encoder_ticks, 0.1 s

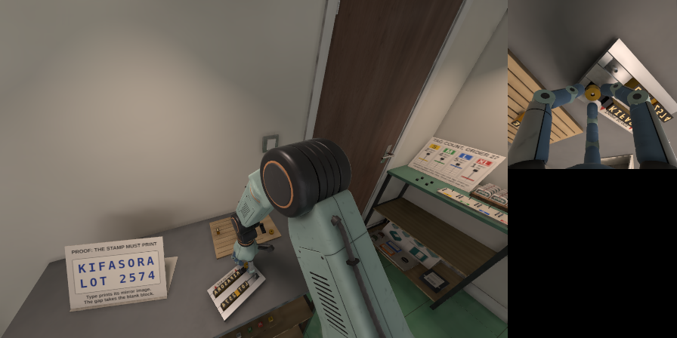R joints -9 29 117 -2 28 -111, 420 67 45, 0 0 -100, -52 85 0, 29, tips 0 -23 147, 19 11 147, -20 11 147. Torso joints 301. Base. Camera 54 178 726, 80 -31 -52, -36 -93 0
1948,2379,3378,2026,2370,785,29,0,-23,147,19,11,147,-20,11,147,301,0,0,2048

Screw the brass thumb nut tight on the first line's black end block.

1948,2386,3378,2024,2363,629,29,0,-22,147,19,12,147,-20,11,147,301,0,0,2048
